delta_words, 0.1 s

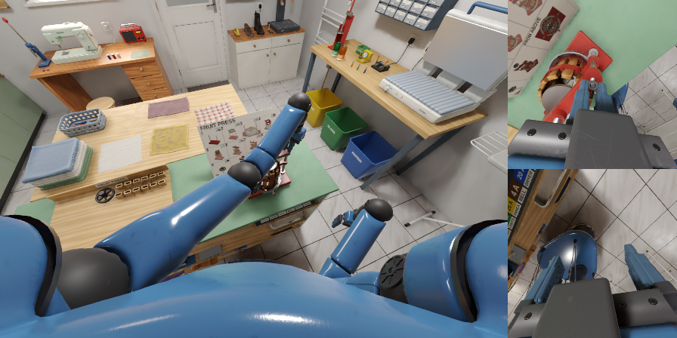R 402 754 195, 0 100 0, 94 0 -35, 94. L 153 577 501, -1 100 0, 80 0 -60, 14. Base. Camera 1672, 0 83 56, 100 0 0

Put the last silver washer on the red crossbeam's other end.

L down 3 tipaway 0 close 14 B500500500
